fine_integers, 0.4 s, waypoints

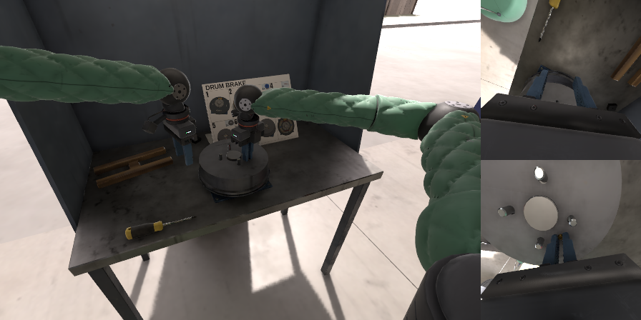R 708 -388 931, 0 0 -100, 25 -97 0, 9. L 715 -171 1002, 0 0 -100, 99 17 0, 50. Base. Head -29 36. Camera 141 -48 1402, 71 -39 -59, -48 -88 0
70831,-38804,93137,31139,3976,-27,919,71473,-17132,100215,20223,24034,-21,4984,0,0,0,-5012,6240

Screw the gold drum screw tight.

70805,-38723,93142,30239,-8459,-50,20,71465,-17122,100231,20221,24033,-21,4983,0,2,0,-4987,6248
